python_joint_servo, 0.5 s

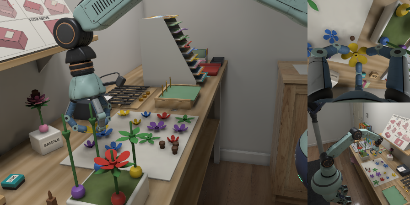R joints -8 47 67 7 66 -78, 573 120 920, -15 11 -98, 13 99 10, 44, tips 0 -32 135, 24 14 132, -25 15 132. Torso joints 284. Base. Camera 191 677 1236, 34 -87 -36, -94 -33 -7
arm.servo_j([-0.144, 0.826, 1.172, 0.128, 1.157, -1.365])
arm.gripper.move(0.044)
arm.move_thumb(0.000, -0.032, 0.135)
arm.move_index(0.024, 0.014, 0.132)
arm.move_middle(-0.025, 0.015, 0.132)
torso.move(0.284)
base.move(0.000, 0.000, 0.000)

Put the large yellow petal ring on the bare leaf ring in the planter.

arm.servo_j([-0.214, 0.512, 1.502, 0.049, 1.142, -1.450])
arm.gripper.move(0.042)
arm.move_thumb(0.000, -0.032, 0.134)
arm.move_middle(-0.025, 0.014, 0.132)
